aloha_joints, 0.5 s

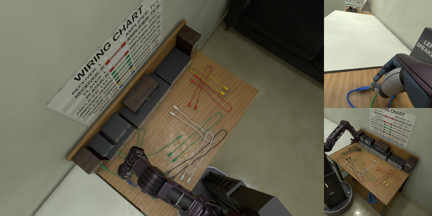R joints 151 53 116 98 -105 -56 -107, 295 -500 84, 17 47 -86, 94 -34 0, 0, tips 13 32 103, 14 47 103, 5 37 61, -8 34 54, -18 33 49. Torso joints 567. Base. Camera 81 -462 1240, -15 -19 -97, -79 62 0
[2.641, 0.921, 2.028, 1.717, -1.839, -0.986, -1.867, 0.00, 0.013, 0.032, 0.103, 0.014, 0.047, 0.103, 0.005, 0.037, 0.061, -0.008, 0.034, 0.054, -0.018, 0.033, 0.049, 0.567, 0.000, 0.000, 0.000]

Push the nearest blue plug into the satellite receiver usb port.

[2.636, 0.853, 1.961, 1.915, -1.437, -0.929, -1.956, 0.09, 0.013, 0.025, 0.105, 0.012, 0.054, 0.106, 0.005, 0.036, 0.063, -0.008, 0.034, 0.055, -0.018, 0.034, 0.049, 0.568, 0.000, 0.000, 0.000]
